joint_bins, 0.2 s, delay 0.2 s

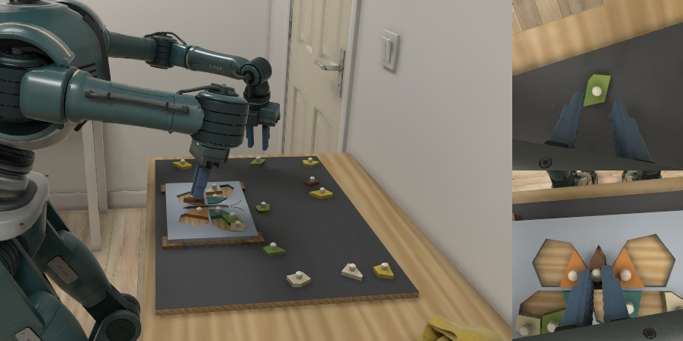R joints 82 8 -98 96 -86 89 -103, 334 18 65, -23 -11 -97, -20 98 -7, 11. L joints 71 49 -78 92 -114 92 103, 511 304 74, 9 19 -98, 87 -48 -2, 31. Torso joints 384. Base. Camera 281 -1110 571, 15 92 -37, 99 -14 4

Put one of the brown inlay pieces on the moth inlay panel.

127 126 127 126 128 129 127 0 125 127 127 125 126 124 127 55 128 128 128 128
